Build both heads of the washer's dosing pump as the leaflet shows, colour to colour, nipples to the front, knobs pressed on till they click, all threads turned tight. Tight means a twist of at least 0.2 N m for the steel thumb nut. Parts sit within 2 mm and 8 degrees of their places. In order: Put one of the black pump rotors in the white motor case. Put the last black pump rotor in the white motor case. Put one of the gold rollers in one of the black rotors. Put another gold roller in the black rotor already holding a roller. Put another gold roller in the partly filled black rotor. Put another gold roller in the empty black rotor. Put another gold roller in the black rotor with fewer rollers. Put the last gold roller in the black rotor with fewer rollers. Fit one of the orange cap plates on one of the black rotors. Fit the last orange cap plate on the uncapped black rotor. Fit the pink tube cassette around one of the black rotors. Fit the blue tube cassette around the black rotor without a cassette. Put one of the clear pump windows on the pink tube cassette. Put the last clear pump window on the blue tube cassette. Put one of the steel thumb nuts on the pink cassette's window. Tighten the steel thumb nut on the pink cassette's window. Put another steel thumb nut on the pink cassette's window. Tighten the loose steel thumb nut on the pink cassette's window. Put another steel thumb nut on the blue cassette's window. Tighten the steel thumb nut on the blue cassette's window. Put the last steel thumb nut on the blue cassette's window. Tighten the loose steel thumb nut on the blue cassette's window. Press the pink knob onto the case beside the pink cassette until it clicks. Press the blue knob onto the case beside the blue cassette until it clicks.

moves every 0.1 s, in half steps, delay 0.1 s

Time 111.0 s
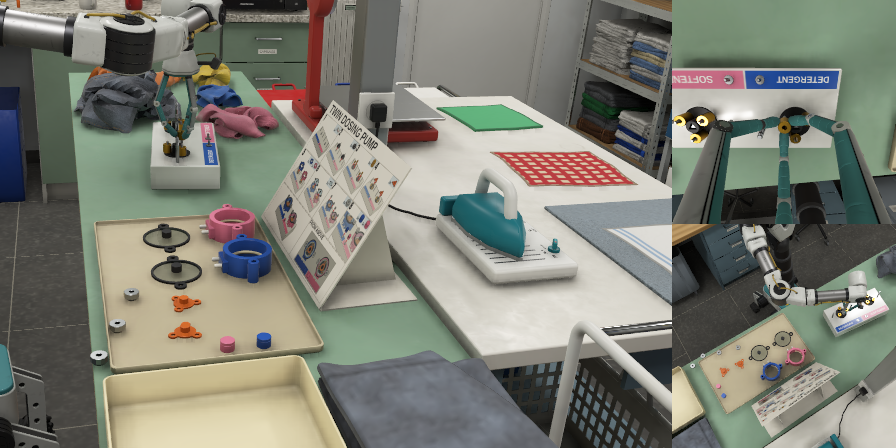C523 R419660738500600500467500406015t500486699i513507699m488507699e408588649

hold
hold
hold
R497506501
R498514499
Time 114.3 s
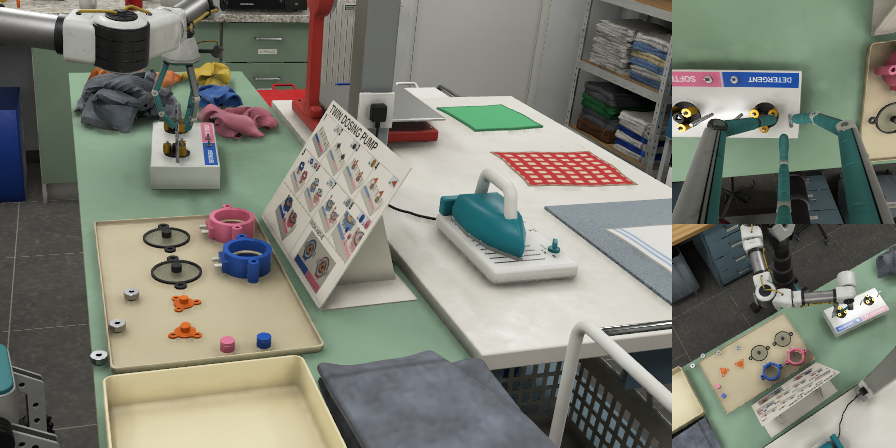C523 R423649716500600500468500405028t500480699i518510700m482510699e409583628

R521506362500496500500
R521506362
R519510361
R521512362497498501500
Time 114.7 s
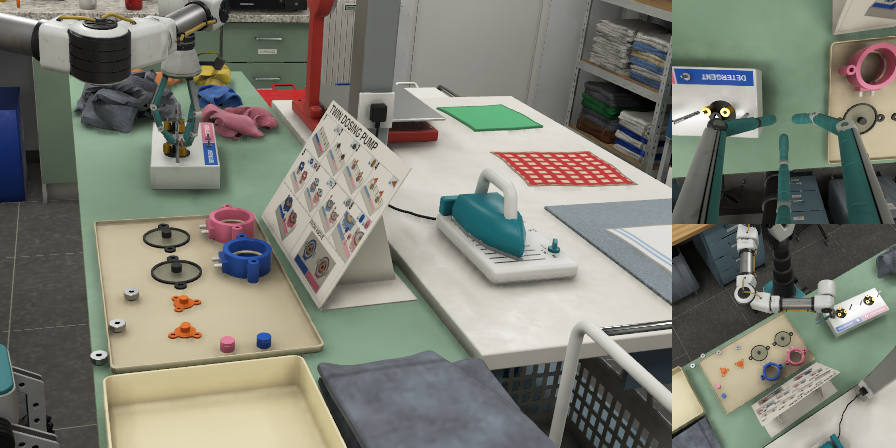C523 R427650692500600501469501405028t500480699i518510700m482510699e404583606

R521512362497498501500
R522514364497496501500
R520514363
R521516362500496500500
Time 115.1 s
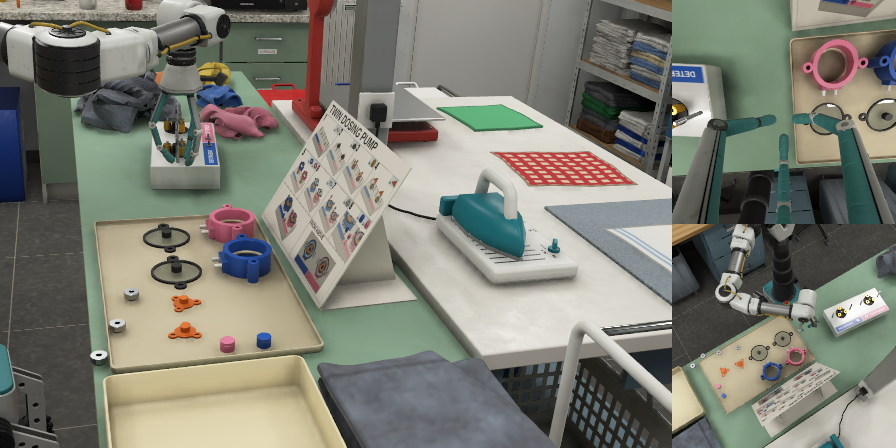C523 R432653668500600500471500404028t500480699i518510700m482510699e395583587

R521518362
R521520362
R522520364498498499500
R522520364
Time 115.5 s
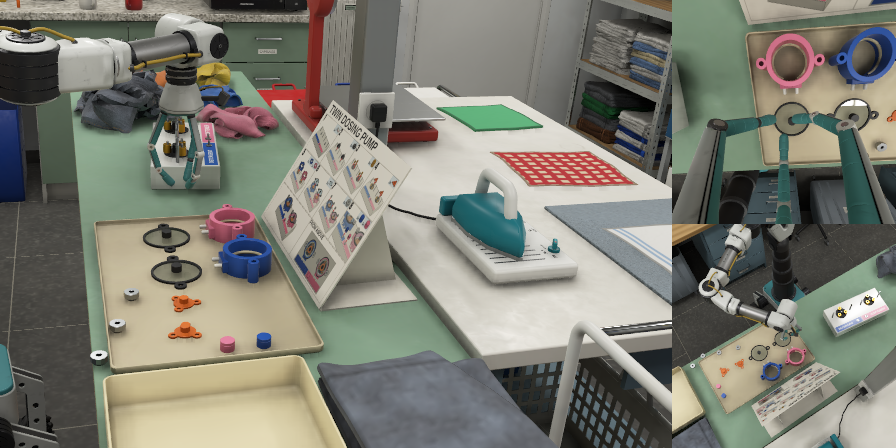C523 R436657645500600500472500404028t500480699i518510700m482510699e384582572

R522522364500496500500
R520524363
R520526363500496500500
R522526364
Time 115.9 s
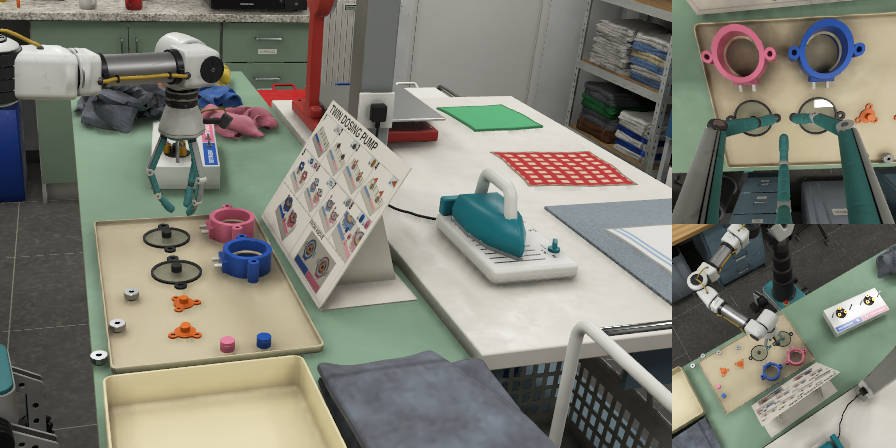C523 R440661621500600501474501403028t500480699i518510700m482510699e373581562

R522528364498498499500
R521532366498498499500
R521536366
R519540372498496499500
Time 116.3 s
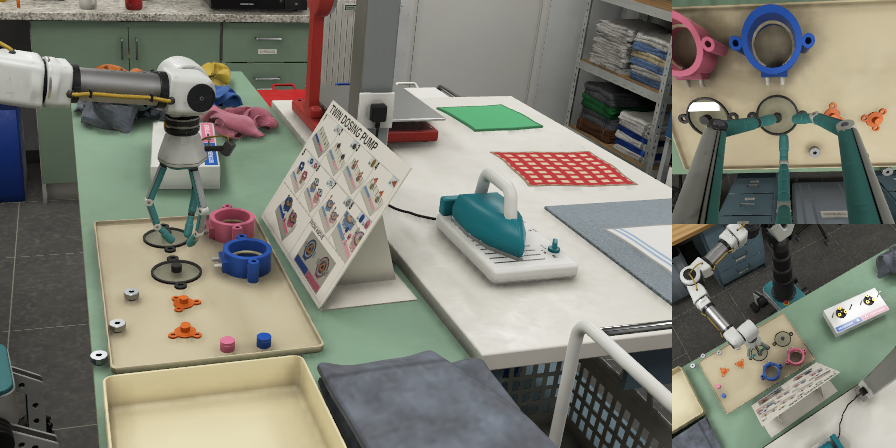C523 R444667598500600500476500403028t500480699i518510700m482510699e366579556

R518544378
R515546400
R509546426498498499500
R504536458
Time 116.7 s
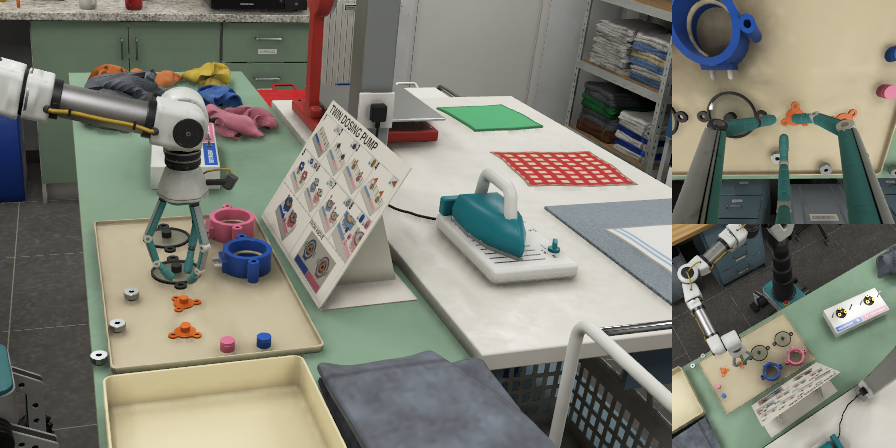C523 R447675580499600500477500403028t500480699i518510700m482510699e364579555

hold
hold
hold
hold
hold
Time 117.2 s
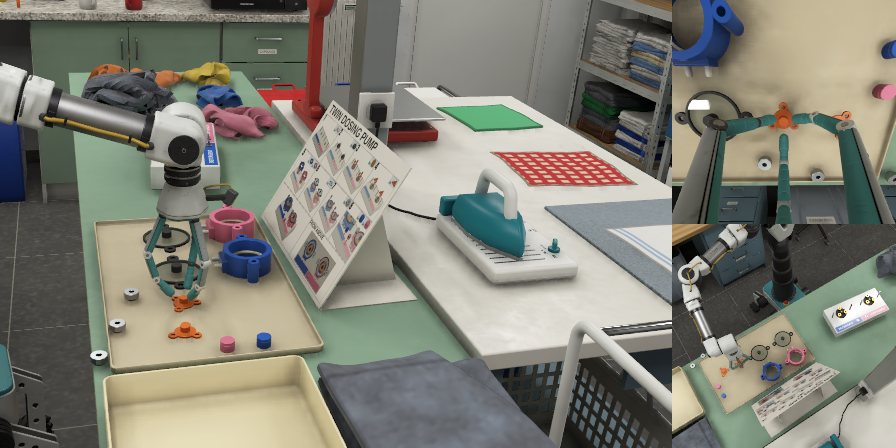C523 R447678577500600499478500403028t500480699i518510700m482510699e364580555

hold
R498496503
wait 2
R498506503
R500516504
R499520506
R498516503
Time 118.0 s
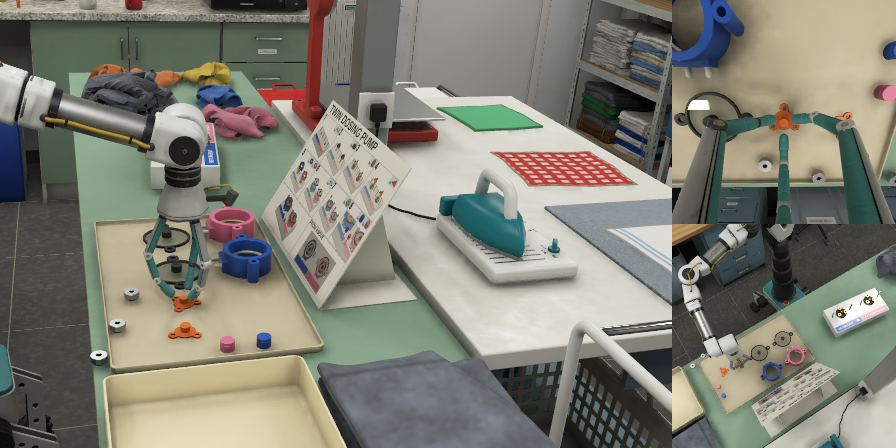C523 R448680578500600500478499403028t500480699i518510700m482510699e365581555

hold
hold
hold
Rt500502500i497499500m502499500
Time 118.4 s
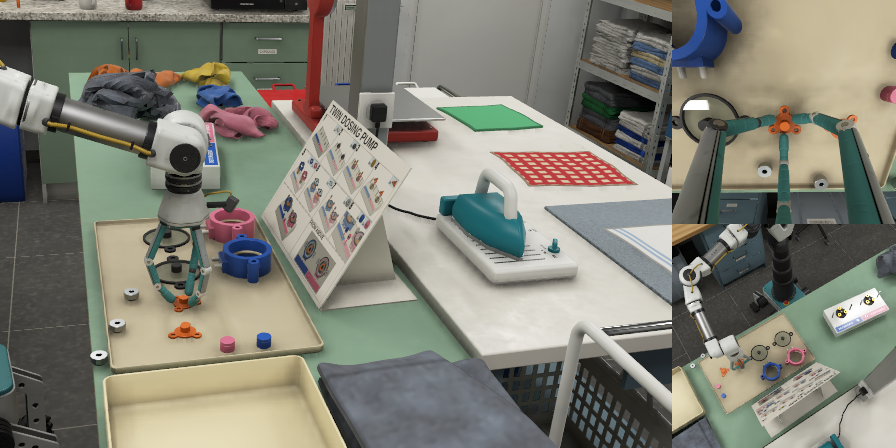C523 R448681578500600499478499403028t500480699i518510700m482510699e365581556

Rt500504500i495498500m504498500
Rt500504500i495498500m504498500
Rt500504500i495497500m504498500
Rt500504500i496497500m504498500
Rt500504500i495497500m504498500
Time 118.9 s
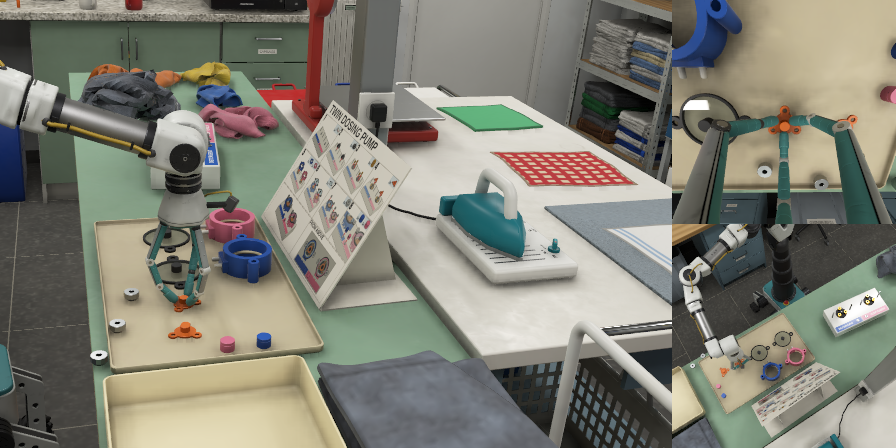C523 R448681578500600499478499403016t500485699i512507700m487507699e365581556

Rt500504500i499500500m504497500
Rt500501500i497499499m502499499
Rt500503498i493496497m506497497
hold
R496494502t500503499m506497498
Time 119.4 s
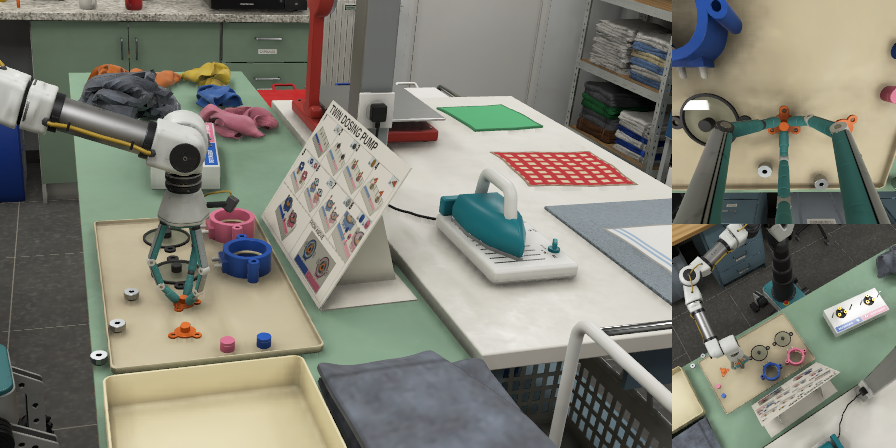C523 R448681578500600499478499403013t500487699i511506700m488506699e365581556

R497474505500502500500i494497498
R495450513500504500500
R490434541500510500500
R483430573500516500500
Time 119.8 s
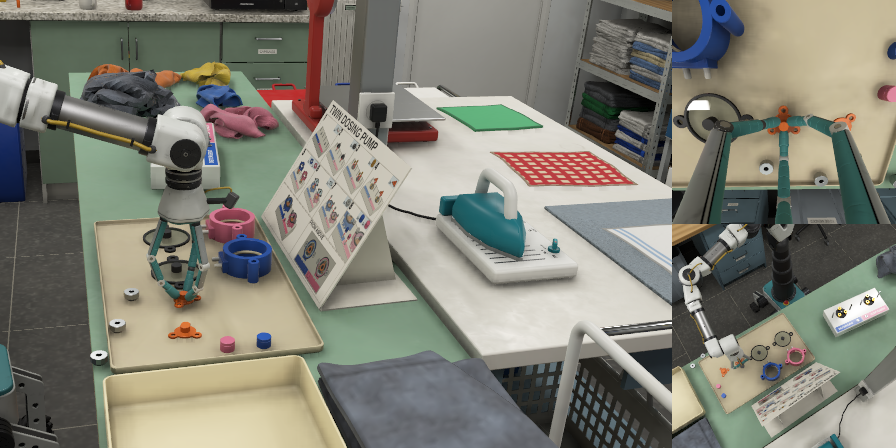C523 R447677579500600500476500403012t500487699i511505700m489506699e364580555

R476436604500520500500
R475442622500522500500
R472452630500522500500
R472456634500522500500e537502524
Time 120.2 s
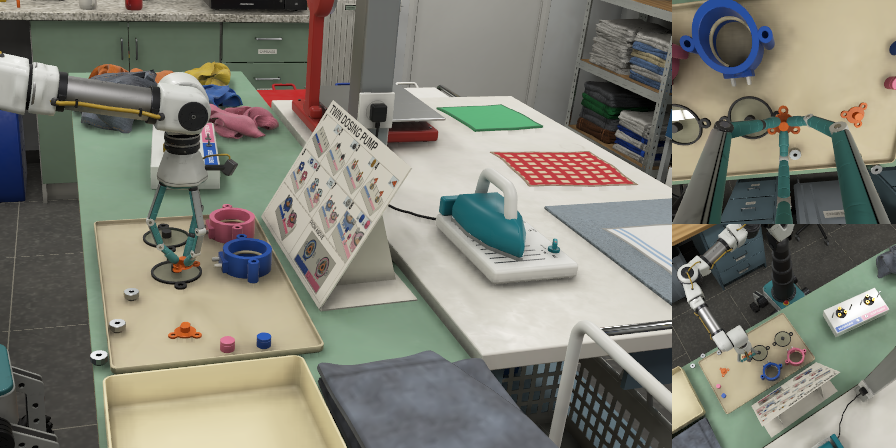C523 R444667596500600500465500406012t500487699i511505700m489506699e366579556

R471460636502522501500e545504531
R471462636502522501500e547502535
R471466636502522501500
R471468636500522500500
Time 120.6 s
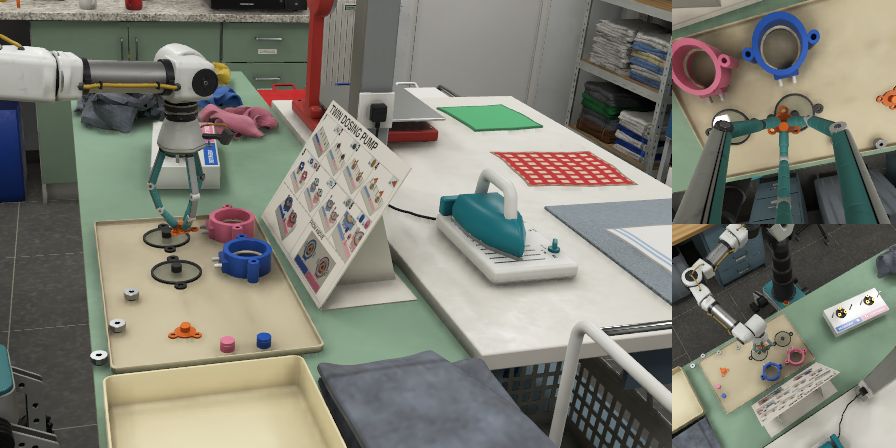C523 R440661619500600500453500412012t500487699i511505700m489506699e373580562

R470470638499522502500
R472472639500522500500
R472472639502522501500
R470474638502522501500
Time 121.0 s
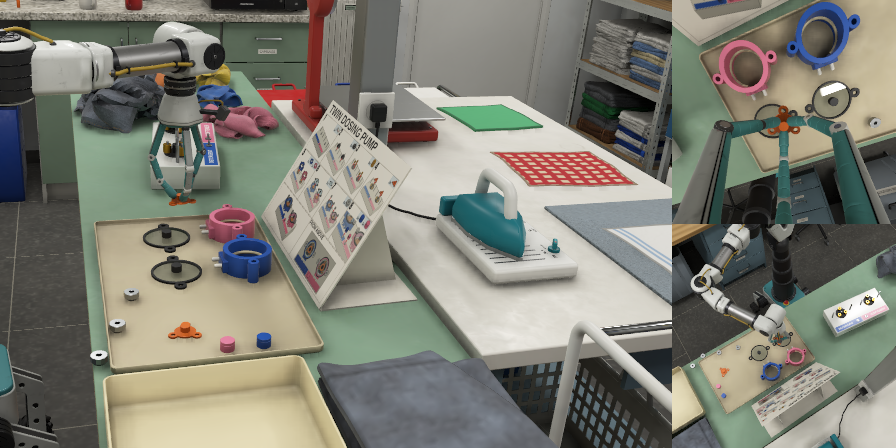C523 R436656642500600500442500418012t500487699i511505700m489506699e384582572

R470474638502522501500e564502581
R470476638500522500500
R472476639500522500500
R470478638500522500500
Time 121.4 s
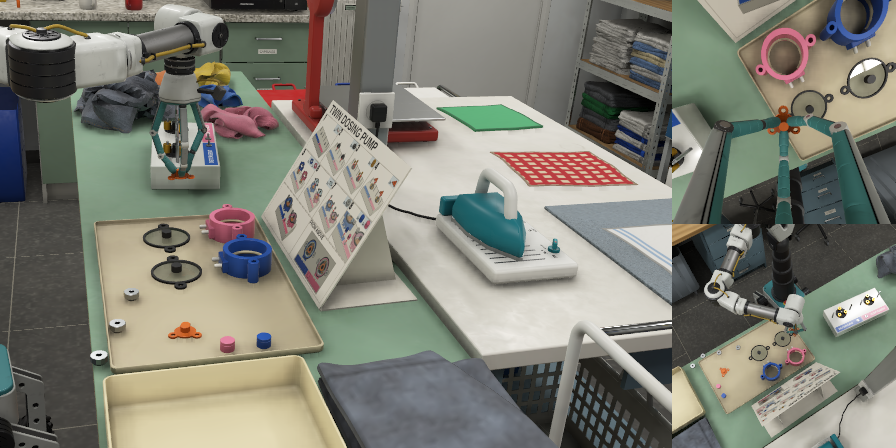C523 R431652665500600500432500427012t500487699i511505700m489506699e395582587

R470478638500522500500
R469480640500522500500
R469482640501522498500
R469482640501522498500
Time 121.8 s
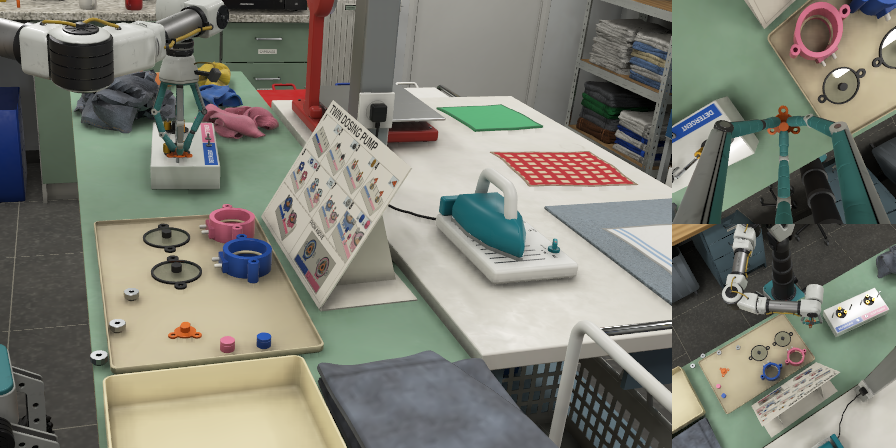C523 R427649689499600500423499436012t500487699i511505700m489506699e404583607

R470482638501522498500
R472484639500522500500
R472486639500522500500
R469488640501522498500
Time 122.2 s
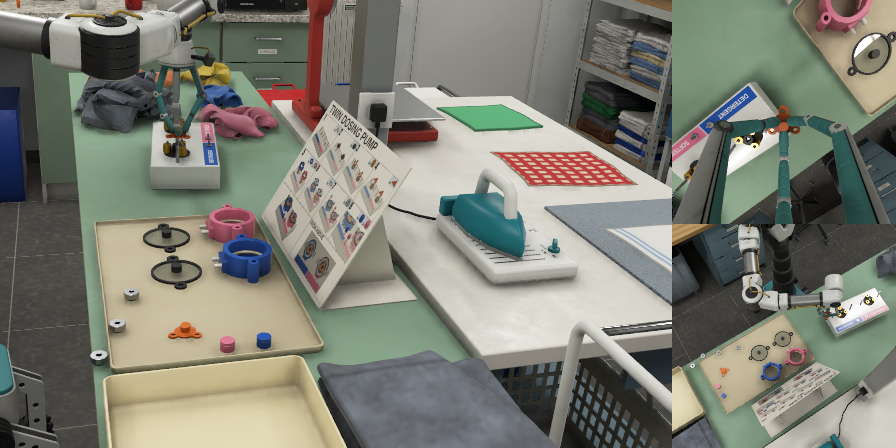C523 R422646712500600500415500447012t500487699i511505700m489506699e409583629

R469488640501522498500e501486628
R469490640501522498500e493488630
R470492638503520499500
R470496638503522499500
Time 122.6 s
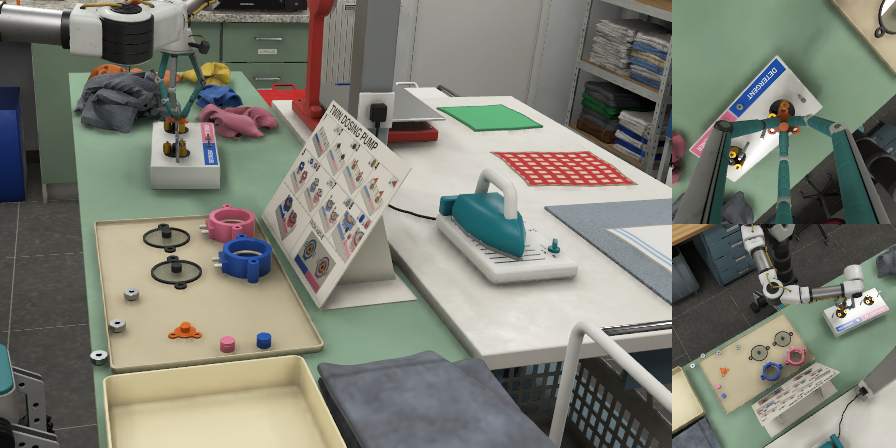C523 R418645736500600499409499458012t500487699i511505700m489506699e408581652

R470498638501522498500
R470500638501522498500
R471508636501522498500
R473516625501522498500
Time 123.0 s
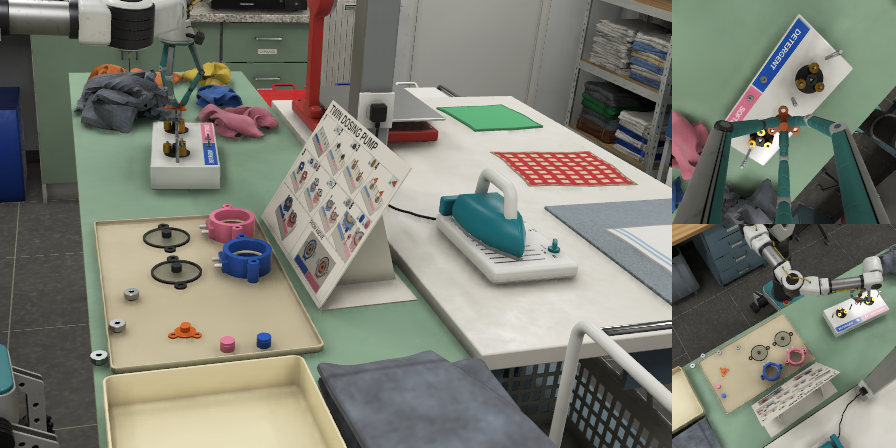C523 R413645760499600500405499470012t500487699i511505700m489506699e401580675

R477536598501520498500
R484550567501516498500
R491558534
R496552514t500504499i494498498m505497499
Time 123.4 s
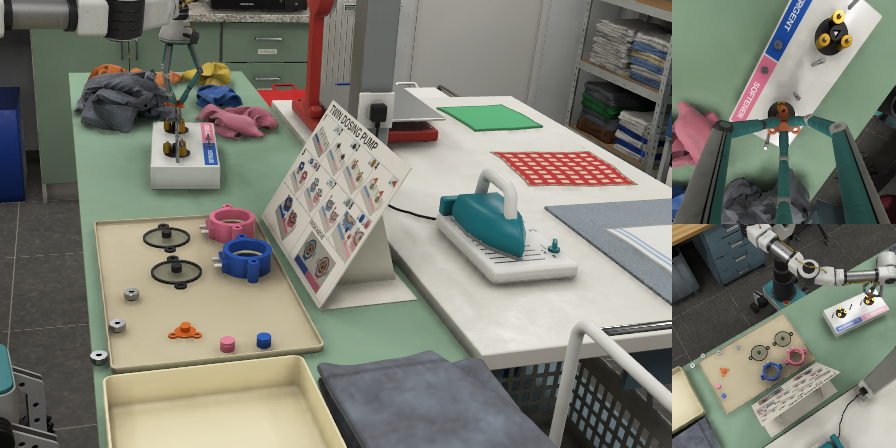C523 R410652776499600499402499481012t500487699i511505700m489506699e394582689

R498536503
hold
hold
hold
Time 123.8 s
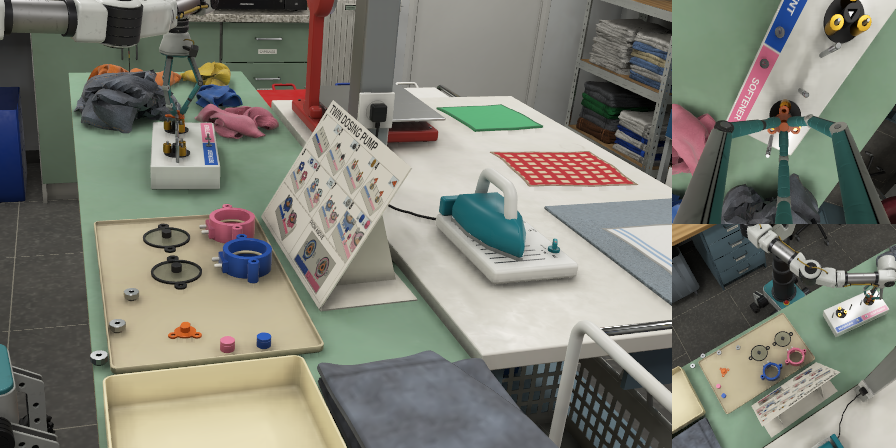C523 R410658777500600500402500482012t500488699i510506700m488506700e394585689

R496498500
hold
R497500498
R496500495500498500500
R496504495500496500500
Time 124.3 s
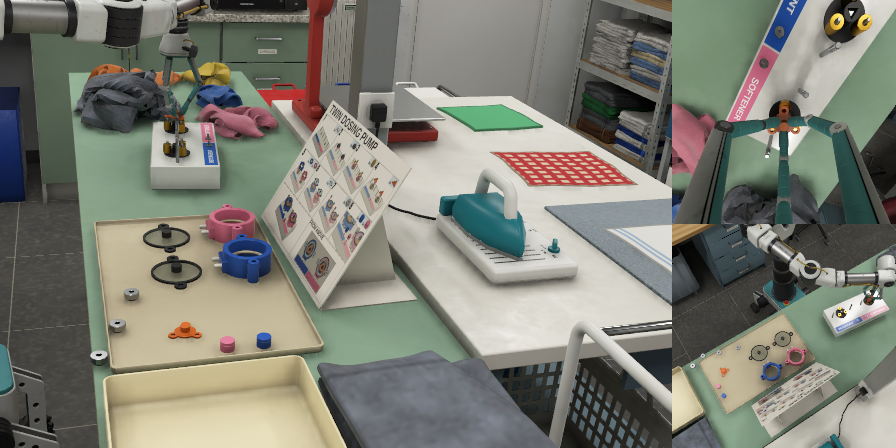C523 R410658776500600500402500481012t500488699i510506700m488506700e394585688

R496508495
R497512498t500503499m506497497
R497512501
R497510501
